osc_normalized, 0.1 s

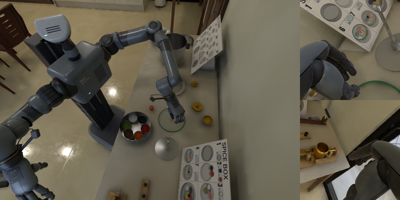R 355 -486 308, 0 0 -100, 83 -55 0, 96, tips 17 -13 122, 29 106 123, 6 107 125, -18 107 121. L 630 56 103, 11 -6 -99, -92 36 -12, 18, tips 17 -30 123, 25 -64 125, 6 -64 125, -13 -40 66. Base. Camera 727 -327 898, -31 45 -84, 87 50 -5

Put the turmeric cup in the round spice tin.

[0.000, 0.000, 0.000, 0.000, 0.000, 0.000, -1.00, 0.000, 0.000, 0.000, 0.000, 0.000, 0.000, 0.000, 0.000, 0.000, 0.000, 0.000, 0.000, 0.105, 0.092, -0.002, 0.007, 0.002, 0.064, 0.65, 0.000, 0.000, 0.000, 0.000, 0.000, 0.000, 0.000, 0.000, 0.000, 0.000, 0.000, 0.000, 0.000, 0.000, 0.000]
